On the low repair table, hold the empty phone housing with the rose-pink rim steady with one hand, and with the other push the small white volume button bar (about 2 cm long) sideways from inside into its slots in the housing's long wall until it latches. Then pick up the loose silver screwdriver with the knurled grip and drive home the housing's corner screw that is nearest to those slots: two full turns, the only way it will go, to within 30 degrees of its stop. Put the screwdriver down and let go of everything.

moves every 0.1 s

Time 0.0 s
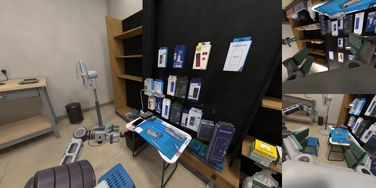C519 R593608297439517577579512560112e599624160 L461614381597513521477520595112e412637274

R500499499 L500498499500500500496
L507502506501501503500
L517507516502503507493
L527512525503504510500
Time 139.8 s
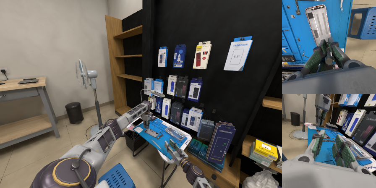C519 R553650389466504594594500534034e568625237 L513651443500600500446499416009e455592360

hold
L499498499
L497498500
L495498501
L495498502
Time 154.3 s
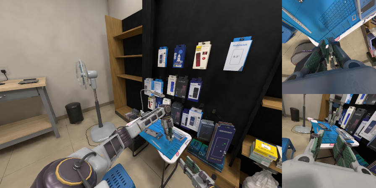C519 R570649351472511595596500529040e590633195 L556642399512595470596497529013e469602355

R525496449496502499500 L514503500526503507500
R525496451497502499500 L514505499526503506500
R524496453497502499500 L513509498526503506500
R519496461497501499500 L512510497526503507500
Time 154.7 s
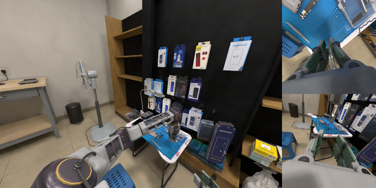C519 R580648329475517595597500525040e596630174 L562646399502600509597496523013e468603355

R516497469498501499500 L512510497526504507500
R511497478499501500500 L513512497526504507500e508503497
R507498485499501500500 L512514496526503506500e510504496
R504498492 L511515496526503506500
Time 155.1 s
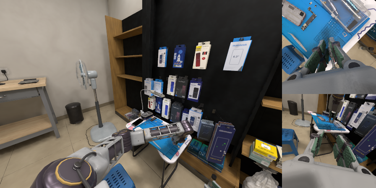C519 R585648319477520595597500524040e598626163 L567651398494588547599498517013e471605354

L510515496525503506500
L509513497521503506500
R500498500 L508510497517502505500
L504506498511501502500
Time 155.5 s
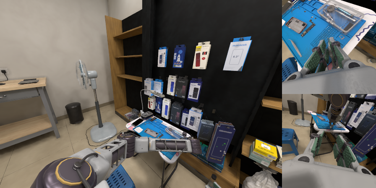C519 R585648318477520595597500524040e598626163 L571657397490567573599501513013e476608350

hold
hold
hold
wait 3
R498499500
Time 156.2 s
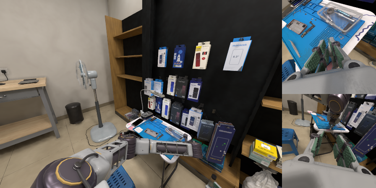C519 R586648318477520595597500524040e598626163 L572658397490564576599501512013e477608350

hold
hold
hold
L500499500
L500501500
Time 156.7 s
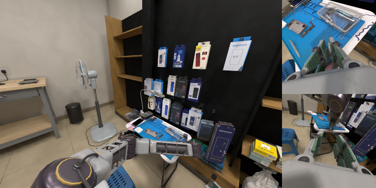C519 R585648318477520595597500524040e598626163 L572658397490564576599501512013e477609350

L500502500
L500502500
L500501500
L499501499
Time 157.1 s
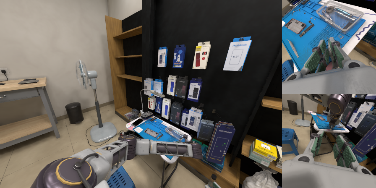C519 R585648318477520595597500524040e598626163 L572660397490564576599501512013e477609349

L499500499
hold
L500499500
L500500500
L499498500
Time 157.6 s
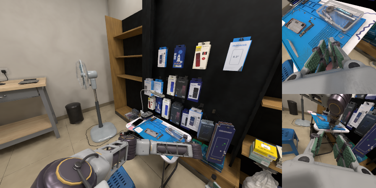C519 R585648318477520595597500524040e598626163 L572660397490564576599501512013e477609349

hold
hold
L500498499
hold
hold
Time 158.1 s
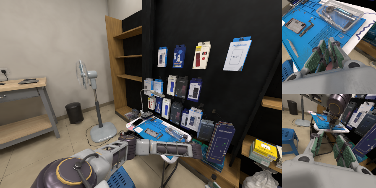C519 R585648318477520595597500524040e598626163 L572660397490564576599501512013e477609349

L500499500500500500510
L500499500500500500507
hold
hold
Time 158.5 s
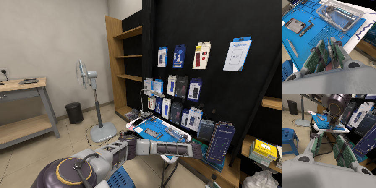C519 R585648318477520595597500524040e598626163 L572660397490564576599501512020e477609349

L499498499500500500504
hold
L499496500500500500504
L499484500
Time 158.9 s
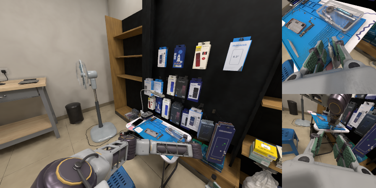C519 R585648318477520595597500524040e598626163 L572659397490565576599501512027e477609349

L499471498500501500508
L494465490500503500500
L487465481499505500510
L483467475499507500500e475491510
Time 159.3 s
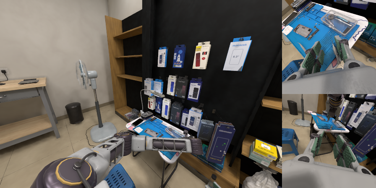C519 R585648318477520595597500524040e598626163 L569647393494565576600501507044e471606353

L482470473499508500509e474491509
L482472473499508500500e476492507
L484475476499507500505e480493505
L487480480499505500500e485494504
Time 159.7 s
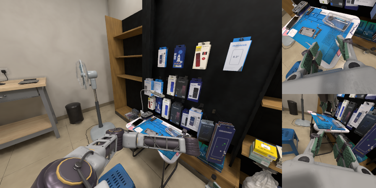C519 R585648318477520595597500524040e598626163 L561634381505566575600500494057e460602356

L489484484499504501503
L492487488499503501500
L494490491500502500500
L496494494500501500500
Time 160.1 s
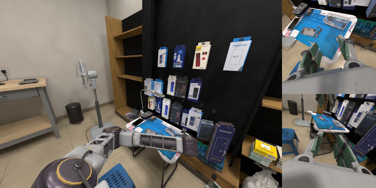C519 R585648318477520595597500524040e598626163 L558629376508567574599500489060e456601357

hold
hold
hold
hold
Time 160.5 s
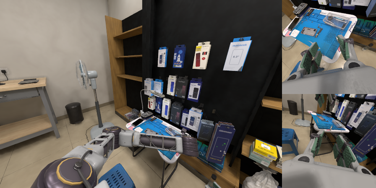C519 R585648318477520595597500524040e598626163 L558629376508567574599500489060e456600357

hold
hold
hold
hold
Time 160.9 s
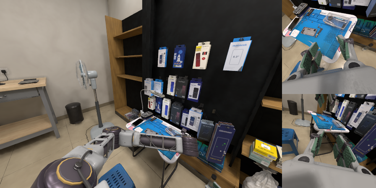C519 R585648318477520595597500524040e598626163 L558629376508567574599500489060e456601357

done
